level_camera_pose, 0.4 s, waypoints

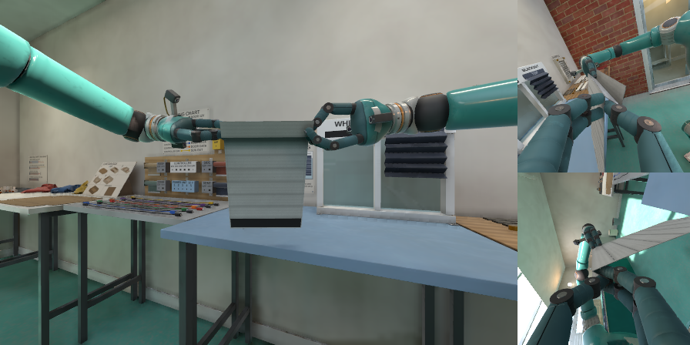R 102 -83 390, -99 14 3, 14 99 7, 0, tips 0 0 142, 12 3 145, -12 2 144. L -75 -82 415, 96 13 -26, -29 39 -87, 0, tips 0 6 144, 12 -6 145, -12 -6 145. Base. Head 0 0. Camera 983, 0 0 100, 100 0 0
R525479348401514503514599507000t500500500i500500500m500500500 L481480354596513474471539413000t500500500i500500500m500500500 B500500500 E500500

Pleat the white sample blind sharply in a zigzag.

R523479347401513503513599508000t500526481i500476486m500480488 L482479353595514473469543415000t500477486i500518491m500518491
